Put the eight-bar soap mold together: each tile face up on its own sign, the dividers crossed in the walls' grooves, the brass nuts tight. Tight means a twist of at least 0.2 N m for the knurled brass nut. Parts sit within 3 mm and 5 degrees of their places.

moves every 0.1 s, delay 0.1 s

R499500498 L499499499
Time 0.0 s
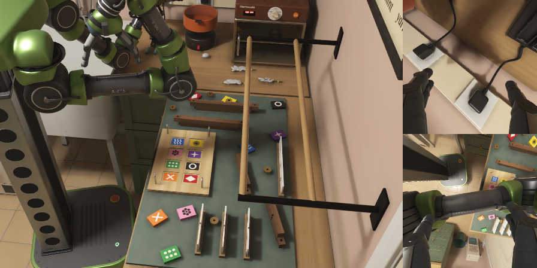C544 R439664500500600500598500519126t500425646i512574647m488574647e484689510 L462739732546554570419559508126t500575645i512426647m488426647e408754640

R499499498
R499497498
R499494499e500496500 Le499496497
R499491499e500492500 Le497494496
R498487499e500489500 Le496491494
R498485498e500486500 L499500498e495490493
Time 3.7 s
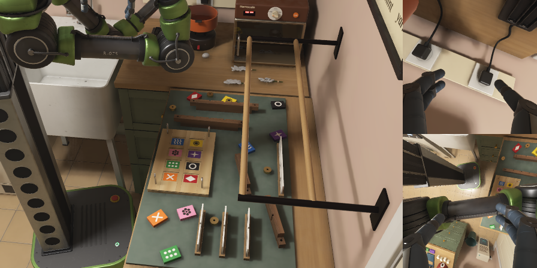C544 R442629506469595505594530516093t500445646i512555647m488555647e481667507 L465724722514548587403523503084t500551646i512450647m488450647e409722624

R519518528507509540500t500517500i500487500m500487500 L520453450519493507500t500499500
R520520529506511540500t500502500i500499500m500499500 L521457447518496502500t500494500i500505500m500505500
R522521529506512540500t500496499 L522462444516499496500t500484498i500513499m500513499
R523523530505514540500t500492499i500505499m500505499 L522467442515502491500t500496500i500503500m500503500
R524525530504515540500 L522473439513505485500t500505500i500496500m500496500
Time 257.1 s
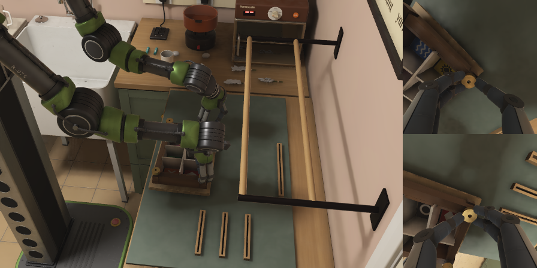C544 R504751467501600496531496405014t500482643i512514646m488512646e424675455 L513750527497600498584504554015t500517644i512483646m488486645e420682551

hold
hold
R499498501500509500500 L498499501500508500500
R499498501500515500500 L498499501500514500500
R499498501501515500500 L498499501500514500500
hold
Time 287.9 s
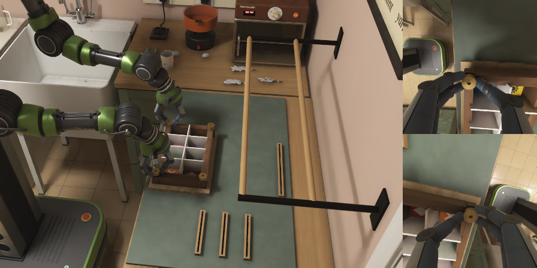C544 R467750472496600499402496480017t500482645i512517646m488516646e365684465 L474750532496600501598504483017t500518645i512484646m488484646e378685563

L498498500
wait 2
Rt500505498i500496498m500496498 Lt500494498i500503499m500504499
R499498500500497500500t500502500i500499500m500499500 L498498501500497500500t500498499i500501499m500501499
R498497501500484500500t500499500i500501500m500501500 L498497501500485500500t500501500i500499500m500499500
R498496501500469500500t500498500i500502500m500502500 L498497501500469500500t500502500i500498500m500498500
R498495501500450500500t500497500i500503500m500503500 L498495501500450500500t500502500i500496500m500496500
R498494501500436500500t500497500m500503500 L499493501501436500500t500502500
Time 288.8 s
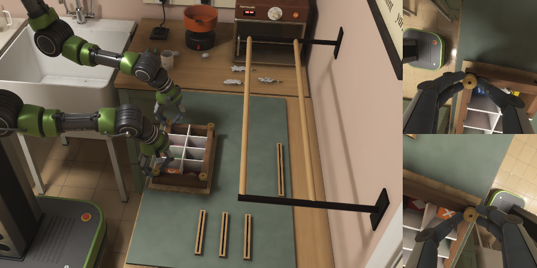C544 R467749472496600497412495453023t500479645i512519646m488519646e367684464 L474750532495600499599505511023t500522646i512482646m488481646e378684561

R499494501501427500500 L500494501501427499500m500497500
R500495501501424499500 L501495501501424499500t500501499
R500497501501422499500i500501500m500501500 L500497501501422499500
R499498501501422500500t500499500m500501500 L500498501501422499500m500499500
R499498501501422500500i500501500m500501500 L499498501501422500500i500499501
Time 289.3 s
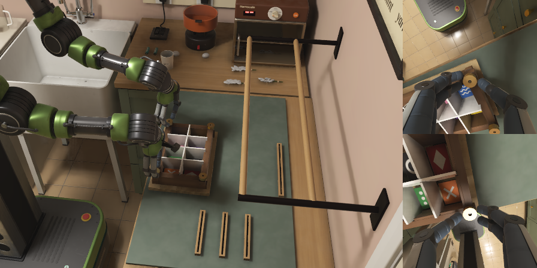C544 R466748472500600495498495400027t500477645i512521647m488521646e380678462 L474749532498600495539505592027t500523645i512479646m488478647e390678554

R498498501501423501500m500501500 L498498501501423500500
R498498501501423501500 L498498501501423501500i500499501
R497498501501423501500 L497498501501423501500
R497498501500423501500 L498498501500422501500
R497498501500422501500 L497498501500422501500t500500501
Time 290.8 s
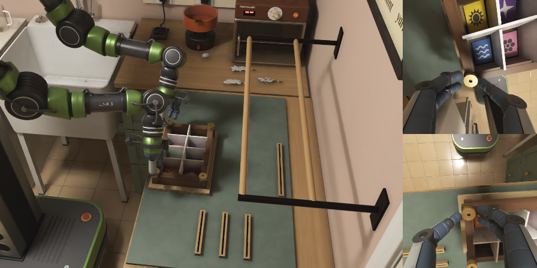C544 R467748472498600505486494599028t500477645i512522647m488522646e381677472 L474748532501600505476505403028t500523646i512478647m488478647e394678563

R499499499499423499500 L499499500499423499500
R499500499499423498500 L499499500499423499500
R500501499500426498500 L499502499499426499500
R500504499500430498500 L500504499499430498500
R501504499500447498500 L500505498499447498500
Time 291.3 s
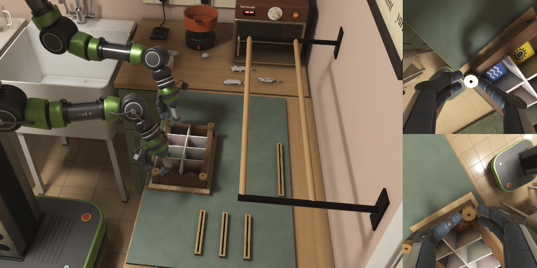C544 R466749472494600502407494535028t500477645i512522647m488522646e367684468 L474749532496600503574505433028t500523646i512478647m488478647e380684565

R501503499500468498500 L501502499499469498500
L500501499
hold
R499499501
hold
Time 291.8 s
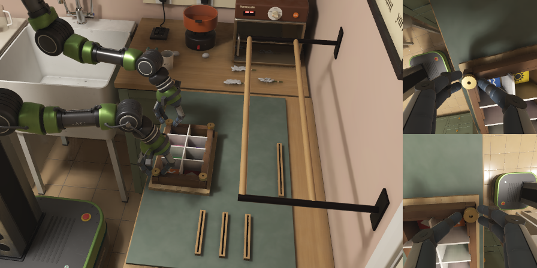C544 R467750472496600500400496508028t500477645i512522647m488522646e366684466 L474750532497600501589504455028t500523646i512478647m488478647e378685564

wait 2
R498500500
L499500500
hold
L499500500500499500500
hold
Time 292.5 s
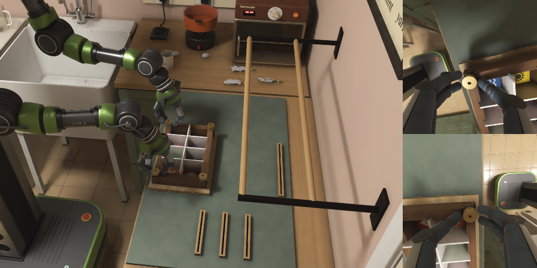C544 R467750472496600500400496508028t500477645i512522647m488522646e365684466 L474750532497600501589504455028t500523646i512478647m488478647e378685564

hold
hold
Rt500505500i500495500m500496500 L499499500500501500500t500494500i500505500m500505500
R499500500500502500500 L499499500500502500500
R499500500500507500500t500505500i500495500m500496500 L499499500501506500500t500494500i500506500m500505500
R499500500500513500500t500501500i500499500m500501500 L498499500501513500500t500497499i500501500m500501500
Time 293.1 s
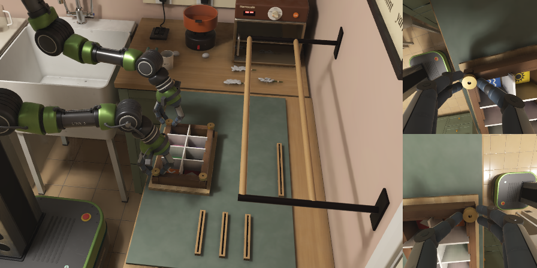C544 R467750472496600500400496509021t500480646i512518647m488519646e366684466 L474750531497600502589504454021t500520646i512482647m488482647e378685564

R498499500500525500500t500505498i500497498m500498499 L498500500500526500500t500493497i500504498m500503498
R498499500500538500500t500509496i500494497m500495498 L498500500500538500500t500489495i500507497m500507497
R498499500499549500500t500511496i500492498m500493498 L498499500500548500500t500489495
R498499500499556500500t500512495i500493498m500493498 L497499500500555500500t500488495i500507497m500506498
R498499500499561500500i500493498 L497499500499562500500m500507498
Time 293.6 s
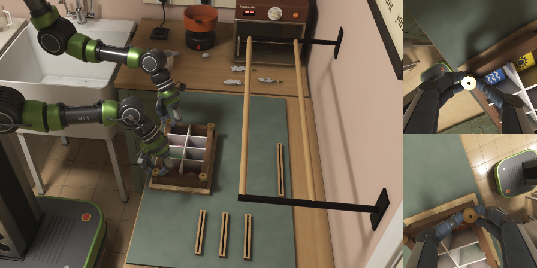C544 R467750472496600503415495552017t500482645i512516646m488516645e369683469 L474750531497600504560505420017t500518645i512484646m488483646e382683565

R498499500499566499500m500495499 L497498500499567500500
R498498500499570500500t500511496 L497498500499570500500
R497498500499572500500 L498498500499572501500
R497498500499573501500m500495498 L498498500499573501500
R497498501499574501500 L498498501499574501500
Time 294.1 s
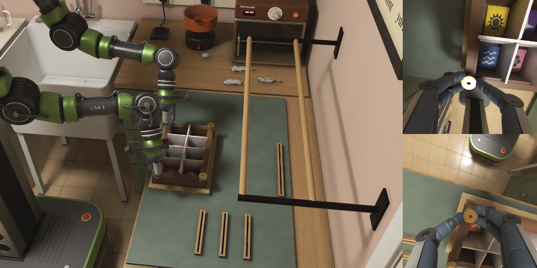C544 R467750472500600505492495600017t500482645i512516646m488515645e383676472 L474751531502600505470505405016t500517645i512484646m488483646e396676563

R497498501499573501500 L498498501499573501500
R497498501500572501500 L498498501500572501500
R497498501500571501500 L498498501500571501500
R498498502500571501500 L498498501501571501500
R498498502501571501500 L498498501501571501500
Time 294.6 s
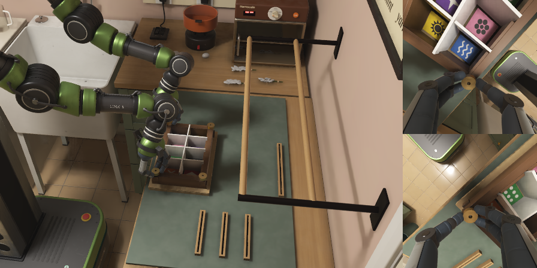C544 R466751472505600502581495558017t500482644i512516646m488515645e397665471 L473751531505600500403505476016t500517644i512484646m488483646e409666556

R498498502501571501500 L499498501501571500500
R499498502502571501500 L499498501501570500500
R499498502502571501500 L499498500501570500500
R499498502502571500500 L500498500501571500500
R500498502501571500500 L500498500501572500500
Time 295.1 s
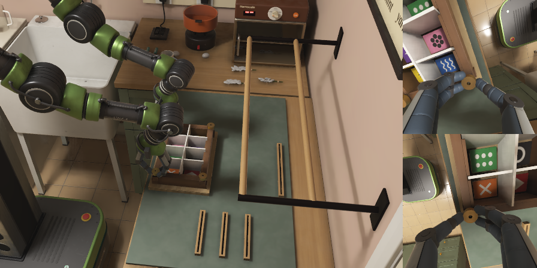C544 R466751472504600497593495463017t500482645i512516646m488515645e397665465 L473751532503600496427505568016t500517645i512484646m488483646e407666551

R500498502501572500500 L500498500501573499500
R500498502502573499500 L500498499501573499500
R501498501502574499500 L500498499501574499500
R501498501502574499500 L500498499501574499500
R501498501501573499500 L499498499501574498500
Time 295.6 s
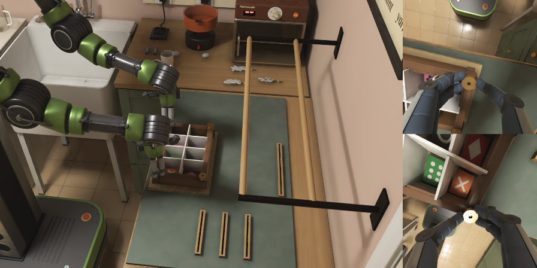C544 R466751472500600495517495402017t500482644i512516646m488516645e382676461 L474751532498600495520505598016t500518645i512484645m488484646e392676553

R500498500501571499500 L499498498500572498500
R500498500501568499500 L499498498500569498500
R500498500501564499500t500510497m500493498 L499498498500565498500
R500498500500560499500t500508497i500494498m500494498 L500498499499560498500
R500498500500554498500t500506498i500495498m500496498 L500498497499555498500
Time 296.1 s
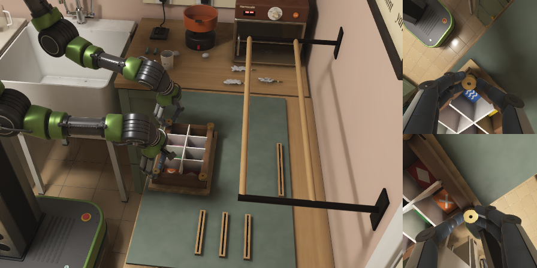C544 R467751472496600497428495431017t500483645i512517646m488516645e369683463 L473751533494600500592506538016t500518645i512487645m488482646e380683560

R500498501500545498500i500494498m500495498 L501498495498546498500
R500498501501535499500t500508497i500492497m500494498 L501498492498536498500m500510497
R499498501501522499500t500508497i500490497 L501497491497523498500
Rt500508497i500488496m500494498 L500497490
Ri500487495 Lt500489496i500501500
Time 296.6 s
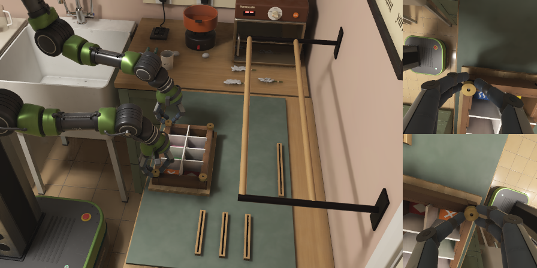C544 R467750472496600499403496478016t500484644i512520647m488514645e365685465 L474751534495600503599505486013t500516644i512490643m488481647e377685563

Ri500485495m500498499 L499497491498503499500i500502500
Lm500512496
hold
hold
Rt500503499i500492498 Lt500496499m500506498
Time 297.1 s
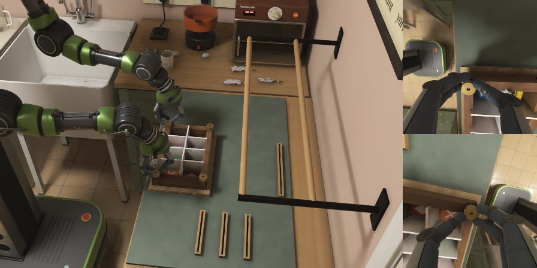C544 R467750472497600499402497480014t500485644i512520647m488512644e365685465 L474751533495600502598505482009t500513643i512492643m488480647e377685563

Rt500499500i500499500m500500501 Lt500501500m500500501
Rt500498500i500501500m500502500 Lt500501500i500498500m500499500
Rt500497500i500502500m500503500 Lt500502500i500496501m500498500
Rt500496500i500503499m500504500 Lt500503499i500495500m500497499
Rt500494500i500504499m500507501 Lt500507500i500490501m500494499
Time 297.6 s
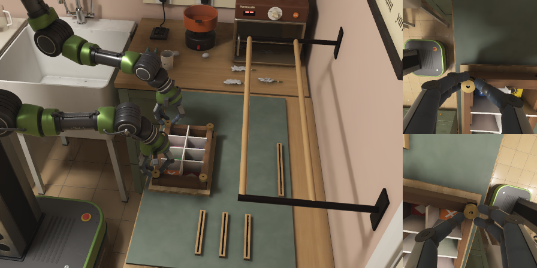C544 R467750472497600499402497480021t500481644i512523647m488515644e365685465 L474750532496600502598505482017t500517644i512489644m488477647e378685563

Rt500494501m500508502 Lt500509501i500489502m500496500
Ri500501500m500507502 Li500490503m500499500
Rt500497501m500505501 Li500493502
Rm500503501
hold
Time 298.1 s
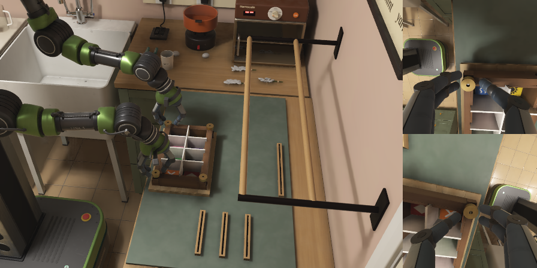C544 R467750472496600499402496480033t500475645i512525647m488524647e365685465 L474750531496600501598504482033t500526645i512476646m488474647e377685563

hold
R499498500m500501500 Li500499500
R499497500
R499493500 L499498500
R499487500500499500500 L499496500
R499482500500494500500 L499492500500499500500
R500478500500488499500 L499487500
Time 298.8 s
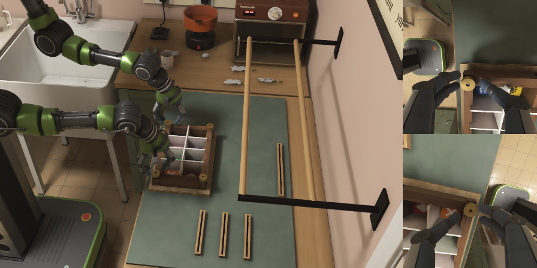C544 R467747472497600499403496478034t500474645i512525647m488525647e365685465 L474749531496600501598504482034t500526645i512475646m488474647e377685563

R501480500501479499500 L500482500500494499500
R502484500501472499500 L500479500500488499500
R503489500501465498500 L501480500500479499500
R504493501501461498500 L502484499500472499500
R504497500501459498500 L503489499500465498500
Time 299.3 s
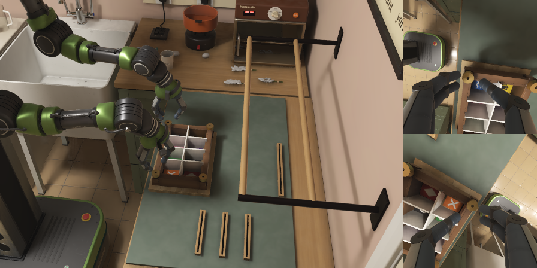C544 R468741472498600499419498442034t500474645i512525647m488525647e368684463 L474742531497600500600503502034t500526645i512475646m488474647e378684562

R504498501501458498500 L503493498501461498500
R504500500501457498500 L503497499501459498500
R504500501500457498500 L504499499500458497500
R504500501500457497500 L504499499500457497500
R504500501500457497500 L504500499499457498500
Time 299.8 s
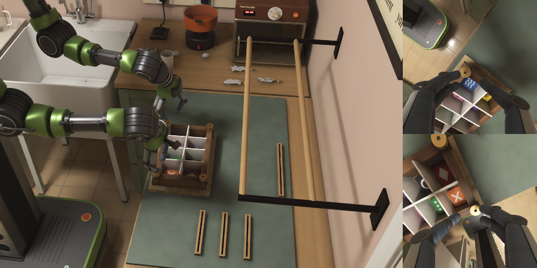C544 R470741472502600499466500406034t500474645i512525647m488525647e376680461 L476741531500600499583501556034t500526645i512475646m488474647e383682557

R503501500500457498500 L504500498499457498500
R503501500499457498500 L504501499499457498500
R503501501499457498500 L504501499499457498500
R504500501498457498500 L503501499498457498500
R504500502498457498500 L503501499498457499500
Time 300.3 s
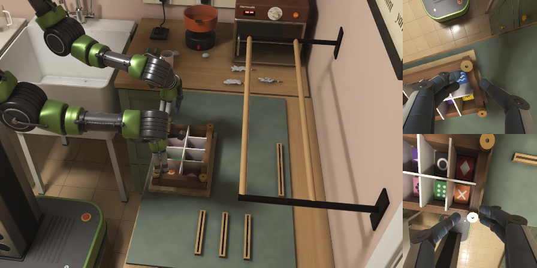C544 R472742472505600500527499404034t500474645i512525647m488525647e388673460 L478742530503600498535501594034t500526645i512475646m488474647e392676552

R503500501498457498500 L503501499498457499500
R503501501498457498500 L504501500497457499500
R503501501497457498500 L503501500497457499500
R503500502497457498500 L503500500497457499500
R502500501496457498500 L503500499497458499500
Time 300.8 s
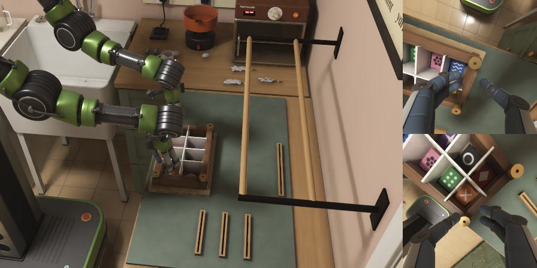C544 R474743473508600501577494437034t500474645i512525647m488525647e399664463 L480743529507600497475504597034t500526645i512475646m488474647e403668548

R502499501496458497500 L503500499496458499500
R502499501496458498500 L503500500496457499500
R501499501497465498500 L502499500496464500500
R500498501498477499500 L500498501498477500500
L499498501
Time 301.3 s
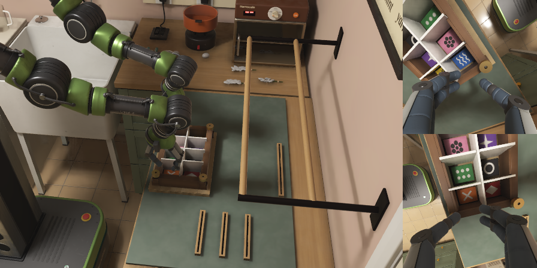C544 R475743473511599501598490485034t500474645i512525647m488525647e404659466 L482743529509600497429509570034t500526645i512475646m488474647e411661548

hold
hold
hold
R499499500498487500500 L500499500498487500500
R499499500497473499500 L501499500497473500500
